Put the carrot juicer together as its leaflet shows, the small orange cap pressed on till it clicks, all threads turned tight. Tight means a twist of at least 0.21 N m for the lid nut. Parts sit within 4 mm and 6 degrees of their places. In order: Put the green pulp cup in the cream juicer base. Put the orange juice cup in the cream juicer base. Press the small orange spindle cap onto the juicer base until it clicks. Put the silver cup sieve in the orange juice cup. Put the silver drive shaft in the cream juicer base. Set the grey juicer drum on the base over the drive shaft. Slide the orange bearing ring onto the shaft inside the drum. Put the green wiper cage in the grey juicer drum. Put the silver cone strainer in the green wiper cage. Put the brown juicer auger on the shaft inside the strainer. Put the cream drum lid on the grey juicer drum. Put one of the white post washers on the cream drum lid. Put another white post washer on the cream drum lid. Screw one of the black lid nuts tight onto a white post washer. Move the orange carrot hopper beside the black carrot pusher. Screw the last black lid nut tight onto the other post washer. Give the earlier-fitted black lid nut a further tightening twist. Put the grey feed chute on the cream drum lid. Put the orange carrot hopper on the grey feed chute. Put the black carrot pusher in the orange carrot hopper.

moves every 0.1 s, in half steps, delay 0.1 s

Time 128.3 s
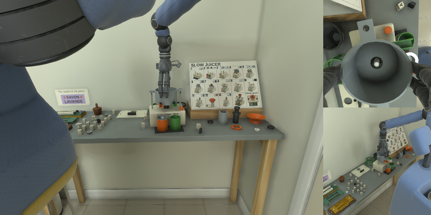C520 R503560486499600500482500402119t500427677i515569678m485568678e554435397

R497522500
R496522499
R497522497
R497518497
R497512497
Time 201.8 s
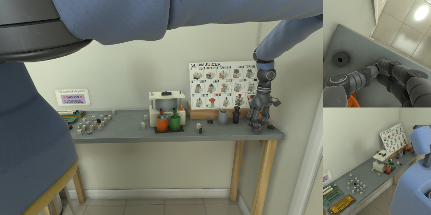C520 R619601451499600500407499462000t500491677i515510679m485509678e591473353

Rt500511494i500491496m500492496
Rt500512493i500490495m500491495
Rt500512494m500491496
R497490497
R499484499
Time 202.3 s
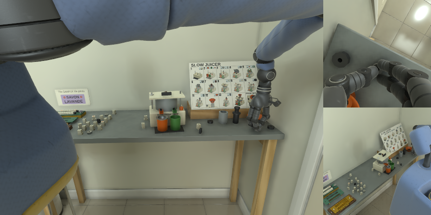C520 R619601451499600500407499462000t500491676i515510678m485510677e591473353

R497474500
R497466500
R496460499
R497462497
R497474497
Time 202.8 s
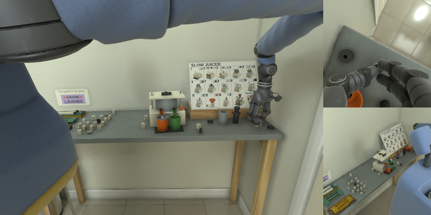C520 R619594451499600500407499462000t500491676i515510678m485510677e591471352

hold
hold
hold
R482488505
R461480513
